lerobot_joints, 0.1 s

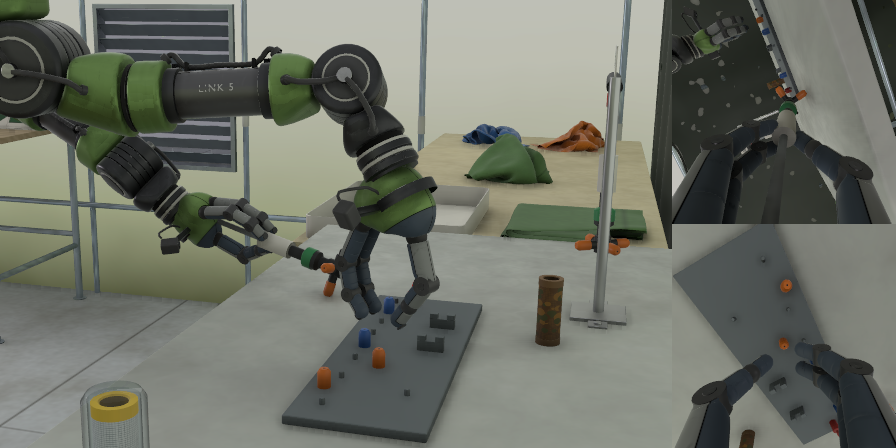R joints 11 12 82 -19 -65 -145, 565 -341 78, -8 7 -99, -74 67 10, 23, tips 0 -21 146, 12 20 147, -12 20 147. L joints -37 -23 91 -44 -30 22, 434 17 68, 84 -53 -12, 15 43 -89, 10, tips 0 17 145, 12 -14 146, -12 -7 146. Torso joints 820. Base. Camera 454 -1258 380, 6 97 -22, 100 -6 1
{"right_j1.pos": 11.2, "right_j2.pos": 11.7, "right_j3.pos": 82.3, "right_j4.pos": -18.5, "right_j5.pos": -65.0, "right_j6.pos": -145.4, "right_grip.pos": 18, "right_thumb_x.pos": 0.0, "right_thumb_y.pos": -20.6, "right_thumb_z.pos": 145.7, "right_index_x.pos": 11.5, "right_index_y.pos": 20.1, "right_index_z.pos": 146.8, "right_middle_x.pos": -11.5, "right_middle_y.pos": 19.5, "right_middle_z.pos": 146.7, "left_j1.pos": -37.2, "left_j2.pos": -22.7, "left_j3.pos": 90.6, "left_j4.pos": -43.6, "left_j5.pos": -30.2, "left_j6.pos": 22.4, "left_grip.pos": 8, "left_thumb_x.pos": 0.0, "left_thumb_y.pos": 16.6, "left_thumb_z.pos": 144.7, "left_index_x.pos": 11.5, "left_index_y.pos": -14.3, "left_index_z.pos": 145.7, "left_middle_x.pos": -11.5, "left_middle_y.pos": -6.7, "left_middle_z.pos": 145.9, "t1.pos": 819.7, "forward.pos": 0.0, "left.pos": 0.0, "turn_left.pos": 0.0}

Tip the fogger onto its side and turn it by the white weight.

{"right_j1.pos": 11.2, "right_j2.pos": 11.7, "right_j3.pos": 82.3, "right_j4.pos": -18.5, "right_j5.pos": -65.0, "right_j6.pos": -145.4, "right_grip.pos": 18, "right_thumb_x.pos": 0.0, "right_thumb_y.pos": -21.0, "right_thumb_z.pos": 145.8, "right_index_x.pos": 11.5, "right_index_y.pos": 20.5, "right_index_z.pos": 146.9, "right_middle_x.pos": -11.5, "right_middle_y.pos": 19.7, "right_middle_z.pos": 146.5, "left_j1.pos": -40.3, "left_j2.pos": -21.7, "left_j3.pos": 88.1, "left_j4.pos": -59.6, "left_j5.pos": -34.9, "left_j6.pos": 28.6, "left_grip.pos": 0, "left_thumb_x.pos": 0.0, "left_thumb_y.pos": -14.9, "left_thumb_z.pos": 128.3, "left_index_x.pos": 11.5, "left_index_y.pos": 23.1, "left_index_z.pos": 120.3, "left_middle_x.pos": -11.5, "left_middle_y.pos": 7.5, "left_middle_z.pos": 139.3, "t1.pos": 819.7, "forward.pos": 0.0, "left.pos": 0.0, "turn_left.pos": 0.0}
